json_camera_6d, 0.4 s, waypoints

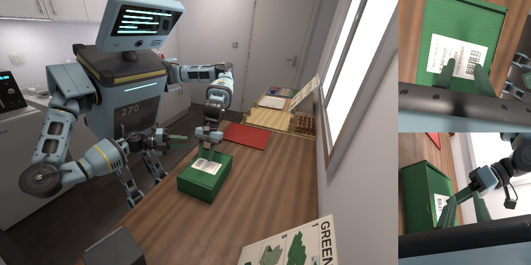R -64 43 778, 99 2 16, 10 -85 -52, 30. L 25 106 774, -16 97 21, -88 -23 41, 36. Base. Camera 586, 0 -87 -49
{"right": {"position": [-0.064, 0.043, 0.778], "rotation": [-0.120, -0.528, 0.840, 0.104, -0.849, -0.519], "gripper": 0.030}, "left": {"position": [0.025, 0.106, 0.774], "rotation": [-0.443, 0.116, -0.889, -0.882, -0.235, 0.409], "gripper": 0.036}, "base": [0.000, 0.000, 0.000]}

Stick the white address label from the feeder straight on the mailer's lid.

{"right": {"position": [-0.064, 0.043, 0.779], "rotation": [-0.120, -0.528, 0.841, 0.104, -0.849, -0.518], "gripper": 0.030}, "left": {"position": [0.034, 0.026, 0.816], "rotation": [-0.466, 0.075, -0.882, -0.878, -0.160, 0.451], "gripper": 0.040}, "base": [0.000, 0.000, 0.001]}
